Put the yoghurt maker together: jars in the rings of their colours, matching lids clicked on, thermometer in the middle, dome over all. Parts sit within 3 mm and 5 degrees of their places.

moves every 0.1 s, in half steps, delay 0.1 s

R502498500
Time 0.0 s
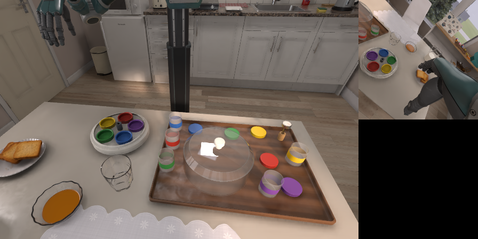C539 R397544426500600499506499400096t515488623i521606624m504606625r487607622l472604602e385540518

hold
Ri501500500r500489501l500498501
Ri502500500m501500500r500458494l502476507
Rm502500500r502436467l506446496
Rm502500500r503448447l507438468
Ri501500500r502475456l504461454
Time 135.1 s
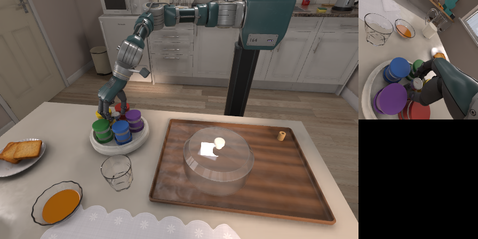C539 R438604389497600499430497429037t515520625i524572625m506573625r490540560l478540555e469541488

R502492502r500500502l501499503
R502484502r500500502l500500502
R504468500r500500502
R506450498500500498500r500500502e502482496
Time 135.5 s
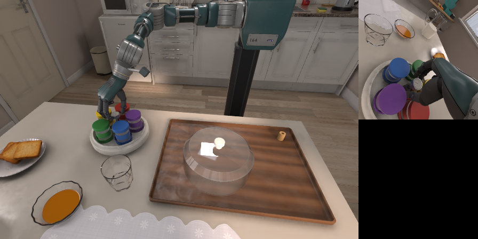C539 R437602389497600499430497429038t515520625i524572625m506573625r490540564l479539559e469541488

R514438491t500497500i500504500m500503500e501482490
R523436481e505480482
R538456466e508484466
R551474449e511488451
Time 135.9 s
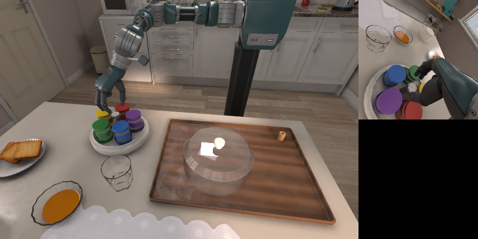C539 R439593387498600499430498429040t515519625i524574625m506575625r490540566l478539560e469538487

R565492438502500498500e517488437
R570506432
R569510436
R559510445
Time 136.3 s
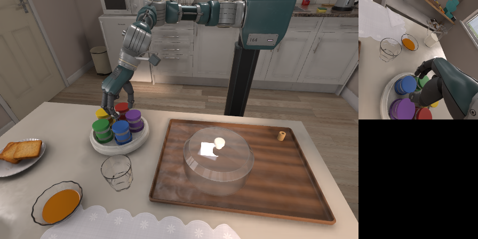C539 R451590375499600500430500429044t515518625i524576625m506576626r490540566l478539560e473535476

R544506460
R531504474
R517500489
hold
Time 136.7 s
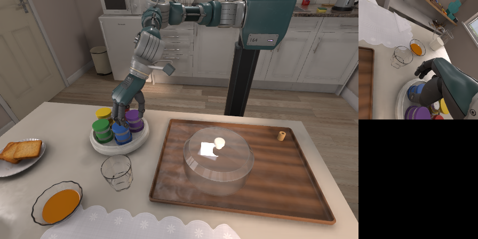C539 R460591366499600500430500429044t515518625i524576625m506576626r490540566l478539560e476535467

hold
R504500502
R512500499
R526498495
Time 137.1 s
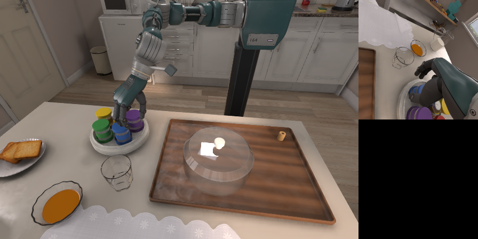C539 R461592365499600500430500429044t515518625i524576625m506576626r490540566l478539560e476535466

R549496489e509492485
R571496486e513490479
R595496481500500498500e518490469
R609496476e524492461
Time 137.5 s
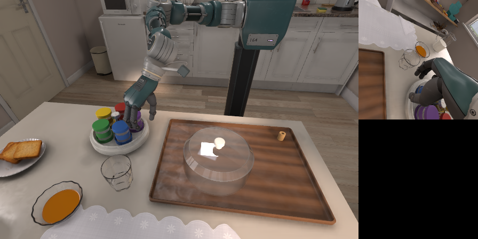C539 R471591363499600500430499429044t515518625i524576625m506576626r490540566l478539560e478533464

R615498474e531490450
R615498474e535492448
R615496476498500500500e537494448
R615496476e543496444
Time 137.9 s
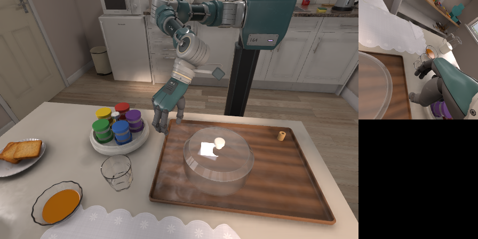C539 R494591357500600500430500429044t515518625i524576625m506576626r490540566l478539560e484531455

R615496476e549490443
R613496474
R603496476
R587498481
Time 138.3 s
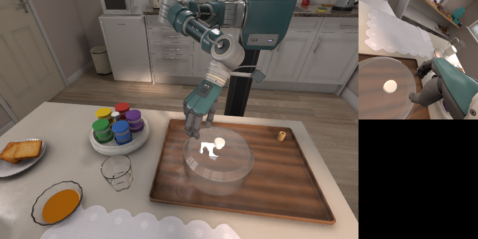C539 R516591352500600500430500429044t515518625i524576625m506576626r490540566l478539560e493529444

R561498489
R538498494
R518498499
hold
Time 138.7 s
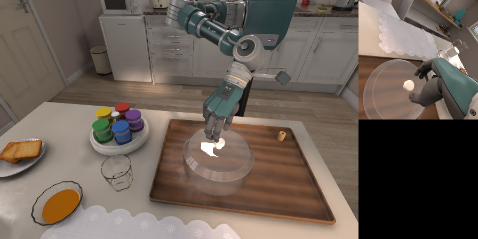C539 R527591349500600500430500429044t515518625i524576625m506576626r490540566l478539560e500530437

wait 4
R500500502
hold
hold
hold
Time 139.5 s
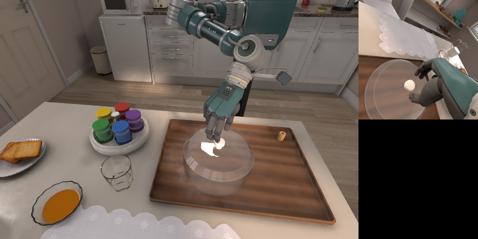C539 R527591349500600500430500429044t515517625i524576625m506576626r490540566l478539560e500530437

R504510498
R506524496
R506534496e509514489
R504534498t500504500i500497500m500497500e508512492
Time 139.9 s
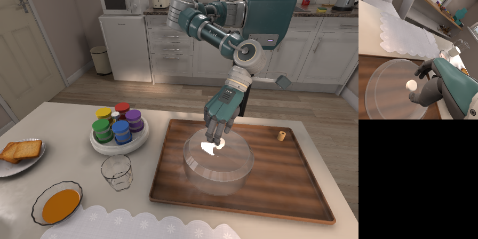C539 R527594348500600500430500429044t515517625i524576625m506576626r490540566l478539560e501531436

R502526500t500510500i500492500m500491500
R502518502t500514500i500488500m500488500
R502508502t500512500i500488500m500488500
Rt500502499i499500500m500499499
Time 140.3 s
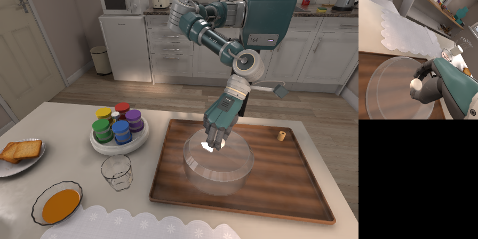C539 R528599348500600500430500429026t515526625i524567625m506568626r490540566l478539560e501533435

Rt501509497i499500499m500496497r500501499l501500498
Rt502518494i499496498m499492496r500500497
Rt502520493i499492497m499490496l501500497
Rt501520494i499491498m499488496r500500497
Rt501516496i499493499m500489497r500500497l501500497
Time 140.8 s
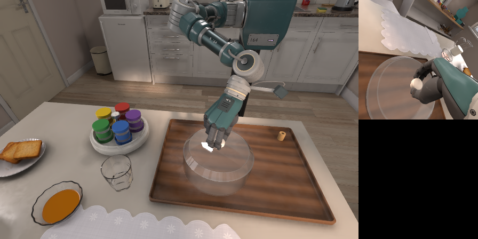C539 R528599348500600500430500429024t515529624i523566625m506568625r490540564l479539558e501533435

Rt501513496i499495499m500491497r500500497
Rr500500497l500500498
Rr500500497l500500498
Rl500500498
R502492502i500496499r500501498l500501498
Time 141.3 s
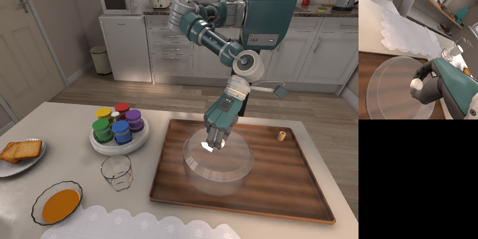C539 R528599348500600500430500429023t515528624i523565625m506567625r490540559l479539554e501533435

R502482502
R498464502
R490444507t500516496i499495499m500491497r499501499l500501499
R475430513t500518495i499494498m500490497
